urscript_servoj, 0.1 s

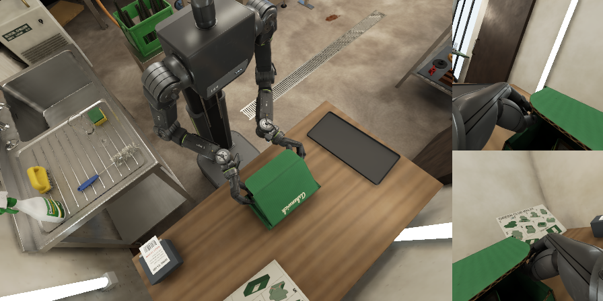R joints -20 12 -17 113 -70 -38 144, 463 -201 116, 88 30 -37, 40 -89 23, 0, tips 15 35 104, 19 50 106, 3 44 105, -10 44 101, -23 42 92. L joints -2 13 -45 103 -71 -56 147, 481 47 115, 83 -42 -37, -52 -82 -24, 0, tips 15 -32 104, 20 -46 107, 4 -41 104, -10 -45 101, -23 -39 92. Torso joints 859. Base. Camera 584 -332 945, -38 21 -90, 65 75 -10
servoj([-0.3525, 0.2175, -0.2903, 1.9756, -1.2152, -0.6701, 2.5075]) # right
rq_move(255) # right
set_thumb([0.015, 0.035, 0.104]) # right
set_index([0.019, 0.050, 0.106]) # right
set_middle([0.003, 0.044, 0.105]) # right
set_ring([-0.010, 0.044, 0.101]) # right
set_little([-0.023, 0.042, 0.092]) # right
servoj([-0.0409, 0.2184, -0.7902, 1.7944, -1.2395, -0.9816, 2.5648]) # left
rq_move(255) # left
set_thumb([0.015, -0.032, 0.104]) # left
set_index([0.020, -0.046, 0.107]) # left
set_middle([0.004, -0.041, 0.104]) # left
set_ring([-0.010, -0.045, 0.101]) # left
set_little([-0.023, -0.039, 0.092]) # left
set_torso([0.859])
set_base([0.000, 0.000, 0.0000])

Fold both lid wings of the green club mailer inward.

servoj([-0.3483, 0.2238, -0.2948, 1.9721, -1.2025, -0.6612, 2.4990]) # right
rq_move(254) # right
set_thumb([0.009, 0.052, 0.095]) # right
set_index([0.017, 0.033, 0.099]) # right
set_middle([0.004, 0.039, 0.102]) # right
servoj([-0.0366, 0.2188, -0.7935, 1.7918, -1.2289, -0.9726, 2.5538]) # left
set_thumb([0.012, -0.051, 0.096]) # left
set_index([0.016, -0.027, 0.098]) # left
set_middle([0.004, -0.039, 0.102]) # left
